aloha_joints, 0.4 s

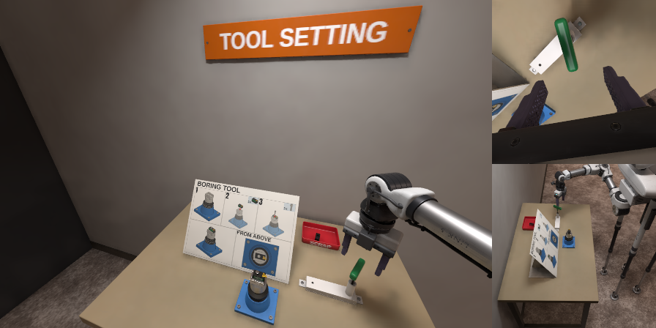R joints 91 109 -85 104 -71 90 59, 628 -286 201, 0 0 -100, -70 -71 0, 72. Torso joints 663. Base. Camera 262 5 639, 91 5 -41, 5 -100 0
[1.587, 1.900, -1.487, 1.815, -1.231, 1.567, 1.022, 0.66, 0.663, 0.000, 0.000, 0.000]

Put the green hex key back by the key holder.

[1.652, 1.899, -1.446, 1.930, -1.223, 1.565, 1.078, 0.73, 0.664, 0.000, 0.000, 0.000]
